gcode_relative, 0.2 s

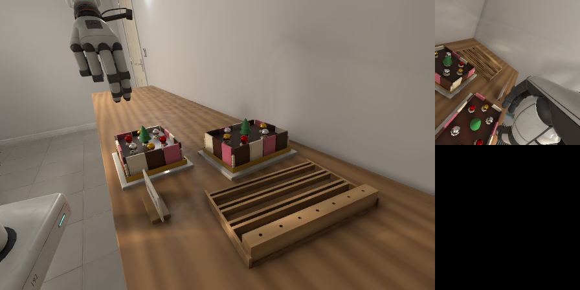R 372 245 1032, 0 0 -100, 19 -98 0, 43, tips 21 34 177, 34 98 178, 9 99 178, -14 58 92, -31 57 82. Camera 438 -406 1121, 27 87 -41, 94 -33 -6

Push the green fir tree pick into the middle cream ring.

G91 G1 X-16.4 Y-5.7 Z6.5 A0.4 B-0.4 C0.1 S43.1
M100 (ring) 0.1 -1.0 0.6
